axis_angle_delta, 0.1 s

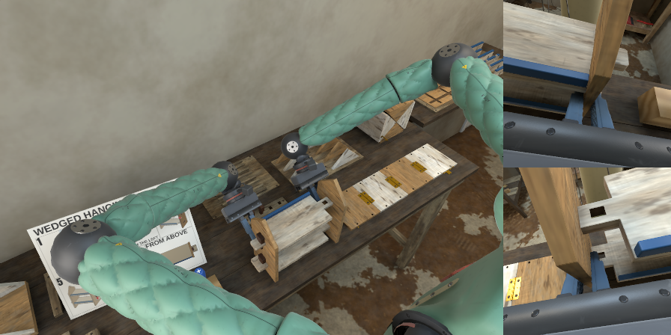R 593 -150 121, -77 0 -64, 0 100 -1, 12. L 605 99 128, -82 -2 -57, 0 100 -4, 12. Base. Camera 97 416 1045, 59 -36 -72, -54 -84 -3

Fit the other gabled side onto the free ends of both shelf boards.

right position: 0.0 0.5 -0.1; rotation: -1.00 0.06 0.01 0.6; gripper: 0.0
left position: 0.0 0.0 0.1; rotation: -1.00 -0.04 0.04 0.9; gripper: 0.0
base: 0.0 0.0 0.0
